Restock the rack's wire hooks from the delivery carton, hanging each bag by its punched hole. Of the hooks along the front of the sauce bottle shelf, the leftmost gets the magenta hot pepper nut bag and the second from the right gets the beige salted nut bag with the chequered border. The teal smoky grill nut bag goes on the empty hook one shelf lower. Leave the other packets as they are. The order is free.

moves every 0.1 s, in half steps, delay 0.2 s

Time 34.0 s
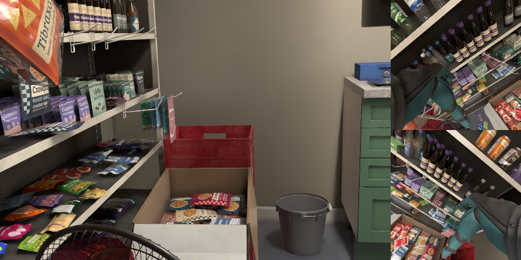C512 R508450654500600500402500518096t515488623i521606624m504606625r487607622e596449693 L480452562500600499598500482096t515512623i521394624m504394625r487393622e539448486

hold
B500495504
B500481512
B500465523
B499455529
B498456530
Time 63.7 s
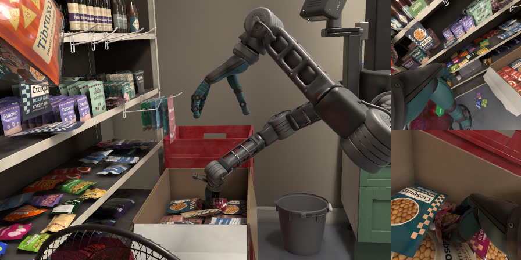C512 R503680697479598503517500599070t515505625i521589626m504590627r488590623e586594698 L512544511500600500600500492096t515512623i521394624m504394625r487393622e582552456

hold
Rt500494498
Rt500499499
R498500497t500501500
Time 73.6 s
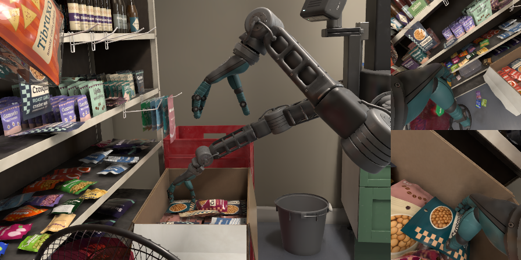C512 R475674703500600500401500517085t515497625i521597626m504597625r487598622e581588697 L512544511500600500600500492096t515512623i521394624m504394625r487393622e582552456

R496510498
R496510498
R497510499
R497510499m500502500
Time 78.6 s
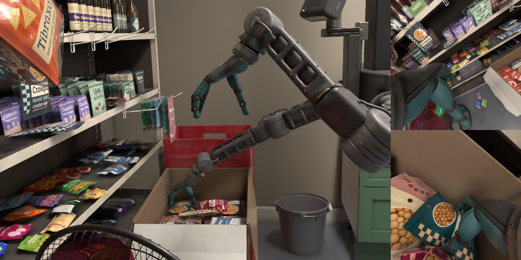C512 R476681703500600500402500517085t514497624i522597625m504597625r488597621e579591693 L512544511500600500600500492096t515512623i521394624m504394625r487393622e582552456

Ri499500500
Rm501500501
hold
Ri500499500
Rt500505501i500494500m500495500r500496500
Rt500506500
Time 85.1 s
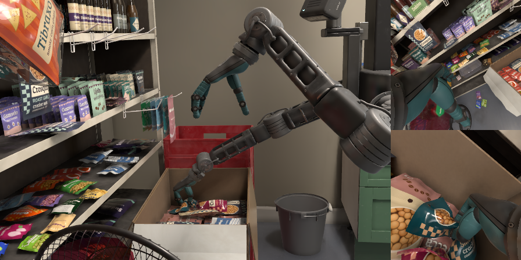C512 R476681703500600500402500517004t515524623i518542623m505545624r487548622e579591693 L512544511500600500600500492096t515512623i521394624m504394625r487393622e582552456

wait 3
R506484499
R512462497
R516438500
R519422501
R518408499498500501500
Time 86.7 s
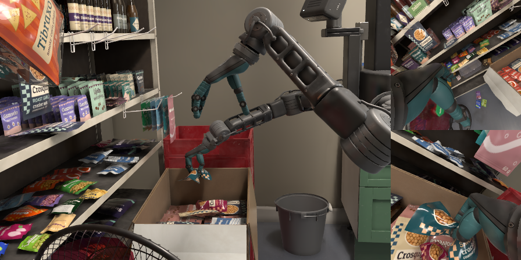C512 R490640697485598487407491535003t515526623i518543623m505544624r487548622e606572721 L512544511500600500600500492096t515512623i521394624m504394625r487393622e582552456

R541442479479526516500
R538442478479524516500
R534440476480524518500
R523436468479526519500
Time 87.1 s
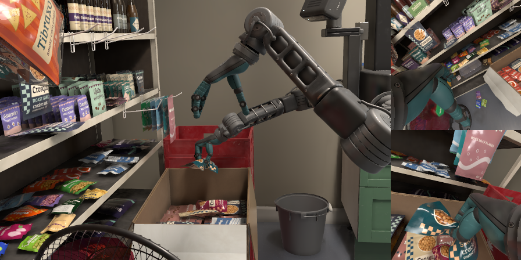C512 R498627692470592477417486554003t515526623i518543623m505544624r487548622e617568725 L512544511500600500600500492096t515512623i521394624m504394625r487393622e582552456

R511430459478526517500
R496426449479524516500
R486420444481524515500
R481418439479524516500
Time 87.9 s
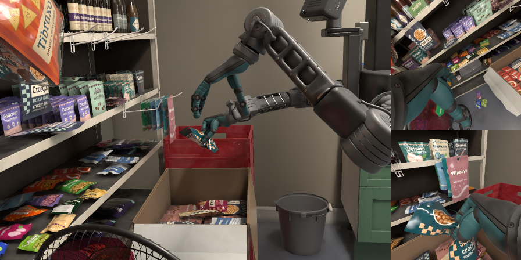C512 R497594671437571469446489584003t514526623i518543623m505544624r487548622e609568723 L512544511500600500600500492096t515512623i521394624m504394625r487393622e582552456

R485434451485520513500
R488442456486518512500
R490452462488514511500
R488458468492512509500
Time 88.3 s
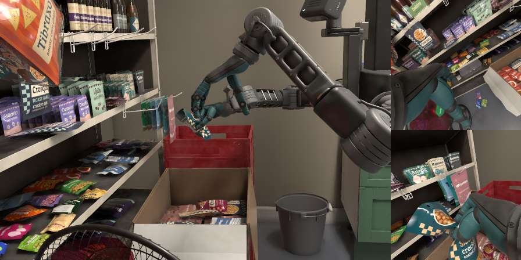C512 R493579660425560472461495592003t514526623i518543623m505544624r487548622e597569716 L512544511500600499600500492096t515512623i521394624m504394625r487393622e582552456

R490466475492510507500
R495480484496506505500
hold
hold
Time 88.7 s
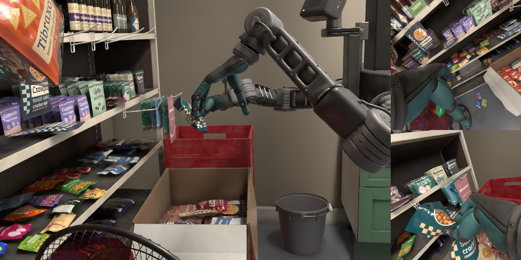C512 R491570654419553474469499595003t514526623i518543623m505544624r487548622e589569712 L512544511500600499600500492096t515512623i521394624m504394625r487393622e582552456

hold
hold
hold
hold
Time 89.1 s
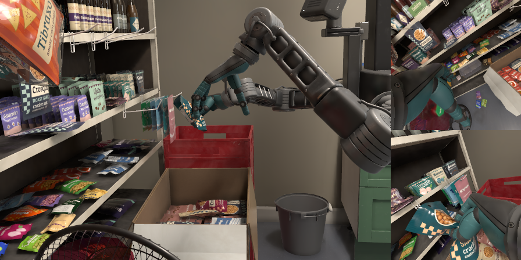C512 R491570654419553475470499595003t514526623i518543623m505544624r487548622e589569712 L512544511500600500600500492096t515512623i521394624m504394625r487393622e582552456

hold
hold
hold
hold
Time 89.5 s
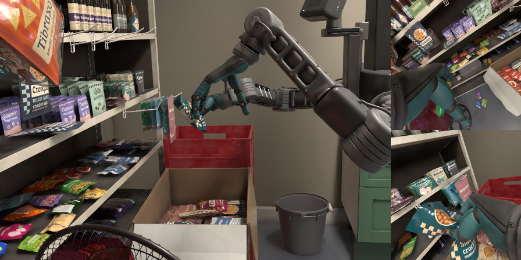C512 R491570654419553475469499595003t514526623i518543623m505544624r487548622e589569712 L512544511500600500600500492096t515512623i521394624m504394625r487393622e582552456

hold
hold
hold
hold
hold
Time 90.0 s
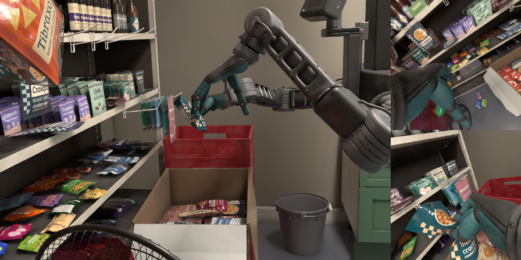C512 R491570654419553475469499595003t514526623i518543623m505544624r487548622e589569712 L512544511500600500600500492096t515512623i521394624m504394625r487393622e582552456

hold
hold
hold
hold
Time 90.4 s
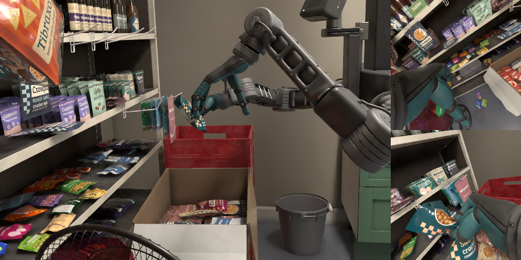C512 R491570654419553475469499595003t514526623i518543623m505544624r487548622e589569712 L512544511500600500600500492096t515512623i521394624m504394625r487393622e582552456

hold
hold
hold
hold
hold
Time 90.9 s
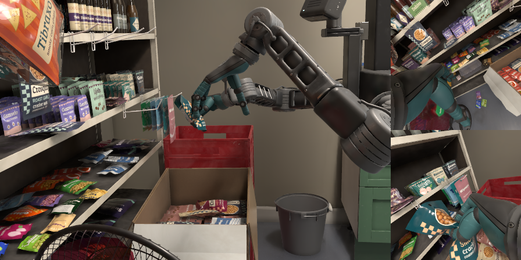C512 R491570654419553475469499595003t514526623i518543623m505544624r487548622e589569712 L512544511500600500600500492096t515512623i521394624m504394625r487393622e582552456

hold
hold
hold
hold
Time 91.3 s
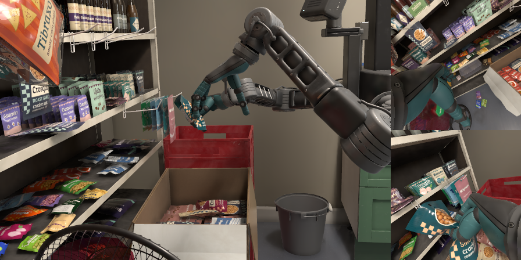C512 R491570654419553475469499595003t514526623i518543623m505544624r487548622e589569712 L512544511500600500600500492096t515512623i521394624m504394625r487393622e582552456

hold
hold
hold
hold
hold
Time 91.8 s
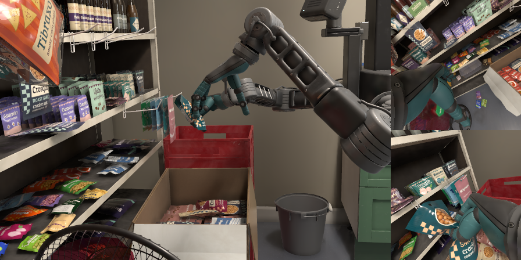C512 R491570654419553475469499595003t515526623i518543623m505544624r487548622e589569712 L512544511500600500600500492096t515512623i521394624m504394625r487393622e582552456

hold
hold
hold
hold
hold
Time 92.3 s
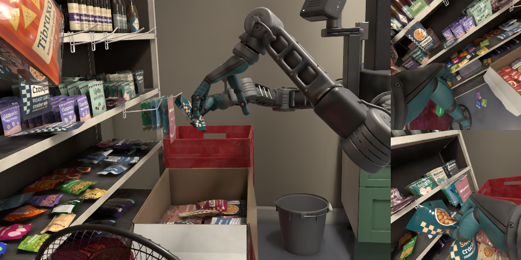C512 R491570654419553475469499595002t515526623i518543623m505543624r487548622e589569712 L512544511500600500600500492096t515512623i521394624m504394625r487393622e582552456

hold
hold
hold
hold
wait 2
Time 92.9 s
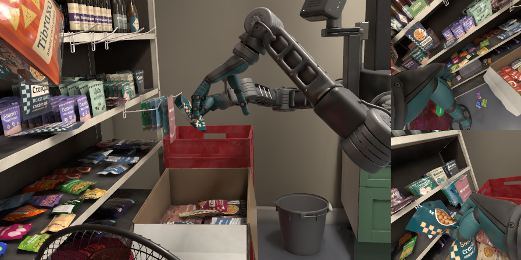C512 R491570654419553475469499595003t515526623i518543623m505543624r487548622e589569712 L512544511500600500600500492096t515512623i521394624m504394625r487393622e582552456

hold
hold
hold
hold
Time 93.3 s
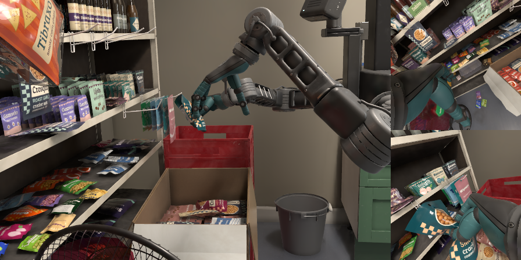C512 R491570654419553475469499595003t514526623i518543623m505544624r487548622e589569712 L512544511500600500600500492096t515512623i521394624m504394625r487393622e582552456

hold
hold
hold
hold
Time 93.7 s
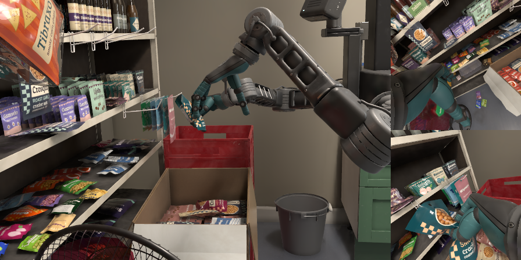C512 R491570654419553475469499595003t514526623i518543623m505544624r487548622e589569712 L512544511500600500600500492096t515512623i521394624m504394625r487393622e582552456

hold
hold
hold
hold
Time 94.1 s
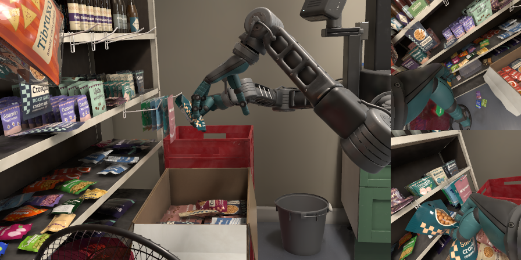C512 R491570654419553475469499595003t514526623i518543623m505544624r487548622e589569712 L512544511500600500600500492096t515512623i521394624m504394625r487393622e582552456

hold
hold
hold
hold
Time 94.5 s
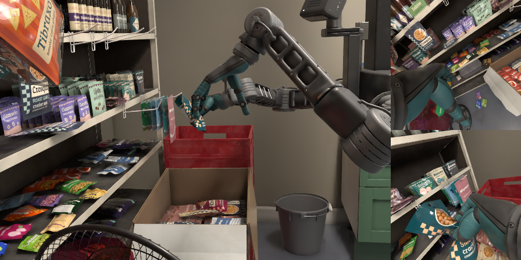C512 R491570654419553475469499595003t514526623i518543623m505544624r487548622e589569712 L512544511500600500600500492096t515512623i521394624m504394625r487393622e582552456

hold
hold
hold
hold
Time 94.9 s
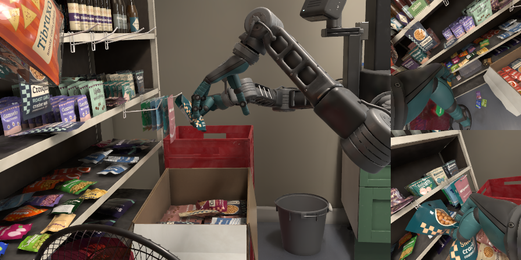C512 R491570654419553475469499595003t514526623i518543623m505544624r487548622e589569712 L512544511500600500600500492096t515512623i521394624m504394625r487393622e582552456

hold
hold
hold
hold
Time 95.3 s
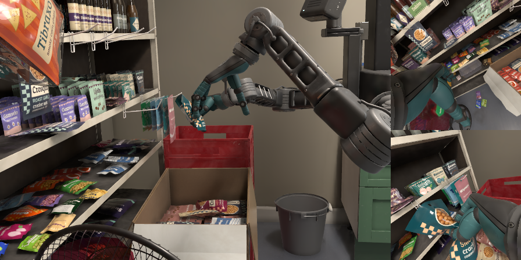C512 R491570654419553475469499595003t514526623i518543623m505544624r487548622e589569712 L512544511500600500600500492096t515512623i521394624m504394625r487393622e582552456

hold
hold
hold
hold
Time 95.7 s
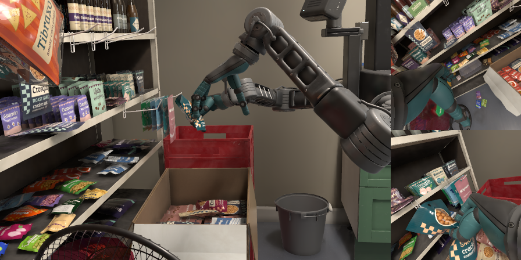C512 R491570654419553475469499595003t514526623i518543623m505544624r487548622e589569712 L512544511500600500600500492096t515512623i521394624m504394625r487393622e582552456

hold
hold
hold
hold
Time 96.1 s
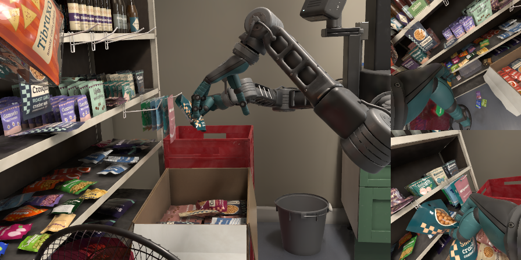C512 R491570654419553475469499595003t514526623i518543623m505544624r487548622e589569712 L512544511500600500600500492096t515512623i521394624m504394625r487393622e582552456

hold
hold
hold
hold
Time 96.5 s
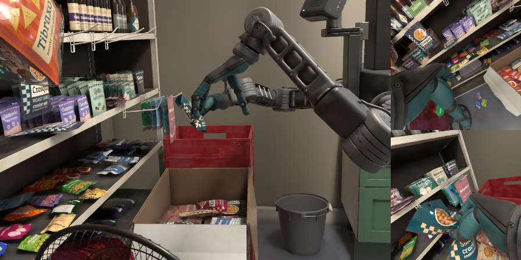C512 R491570654419553475469499595003t514526623i518543623m505544624r487548622e589569712 L512544511500600500600500492096t515512623i521394624m504394625r487393622e582552456

hold
hold
hold
hold
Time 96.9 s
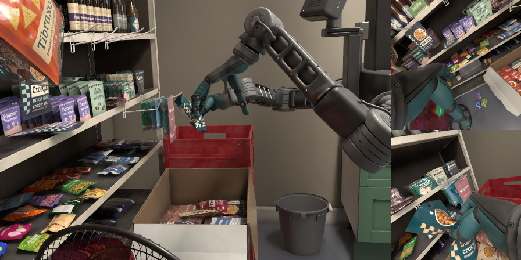C512 R491570654419553475469499595003t514526623i518543623m505544624r487548622e589569712 L512544511500600500600500492096t515512623i521394624m504394625r487393622e582552456

hold
hold
hold
hold
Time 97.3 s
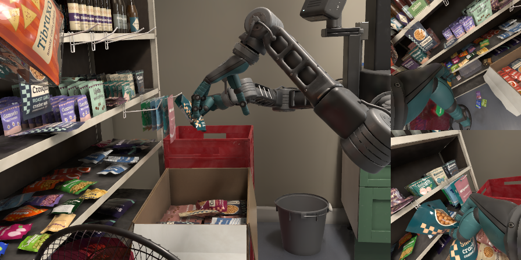C512 R491570654419553475469499595003t514526623i518543623m505544624r487548622e589569712 L512544511500600500600500492096t515512623i521394624m504394625r487393622e582552456

hold
hold
hold
hold
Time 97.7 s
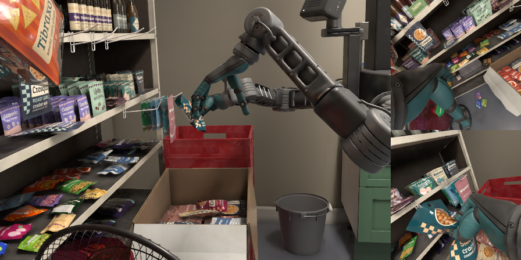C512 R491570654419553475469499595003t514526623i518543623m505544624r487548622e589569712 L512544511500600500600500492096t515512623i521394624m504394625r487393622e582552456

hold
hold
hold
hold
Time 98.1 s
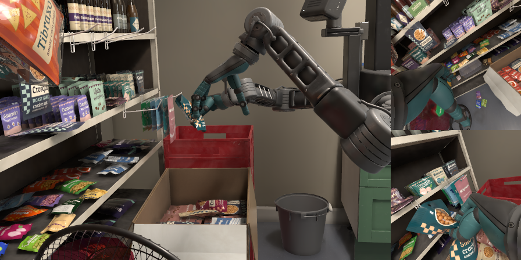C512 R491570654419553475469499595003t514526623i518543623m505544624r487548622e589569712 L512544511500600500600500492096t515512623i521394624m504394625r487393622e582552456

hold
hold
hold
hold
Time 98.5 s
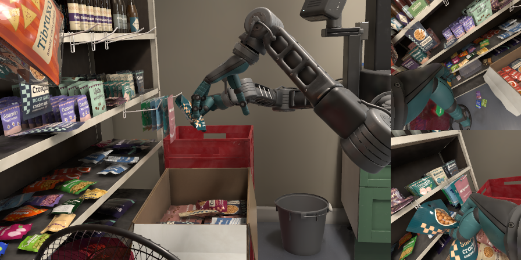C512 R491570654419553475469499595003t515526623i518543623m505544624r487548622e589569712 L512544511500600500600500492096t515512623i521394624m504394625r487393622e582552456

hold
hold
hold
hold
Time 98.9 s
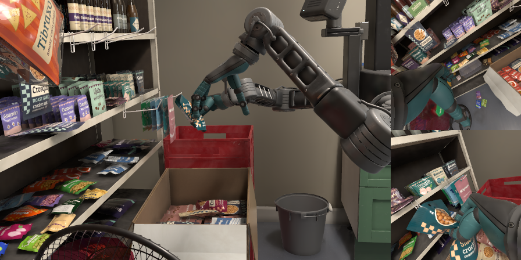C512 R491570654419553475469499595003t514526623i518543623m505544624r487548622e589569712 L512544511500600500600500492096t515512623i521394624m504394625r487393622e582552456

hold
hold
hold
hold
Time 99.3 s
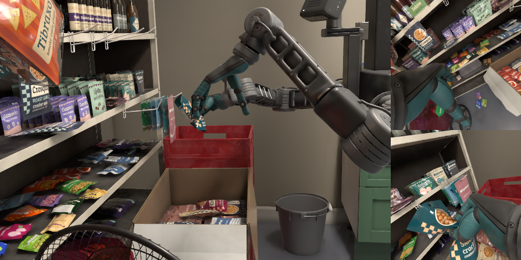C512 R491570654419553475469499595003t514526623i518543623m505544624r487548622e589569712 L512544511500600500600500492096t515512623i521394624m504394625r487393622e582552456

hold
hold
hold
hold
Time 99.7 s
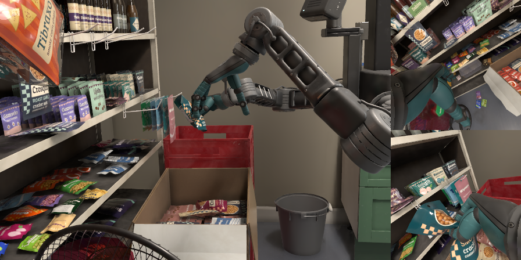C512 R491570654419553475469499595003t514526623i518543623m505544624r487548622e589569712 L512544511500600500600500492096t515512623i521394624m504394625r487393622e582552456

hold
hold
hold
hold
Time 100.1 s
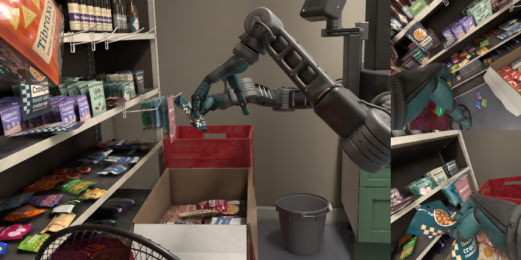C512 R491570654419553475469499595003t514526623i518543623m505544624r487548622e589569712 L512544511500600500600500492096t515512623i521394624m504394625r487393622e582552456

hold
hold
hold
hold
